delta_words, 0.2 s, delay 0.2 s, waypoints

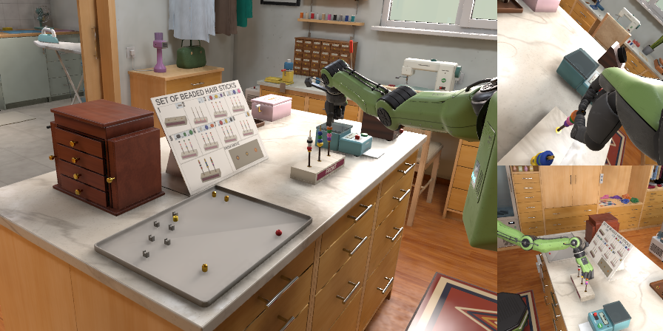R 293 405 1444, 0 100 0, 36 0 93, 2, tips 18 34 106, 19 57 108, 6 45 65, -11 42 57. Base. Camera 551, 1 36 93, 100 -4 0

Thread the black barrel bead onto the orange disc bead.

R down 3 ccw 1 close 2t501503499i500495497m500500500r500500500 B500500500
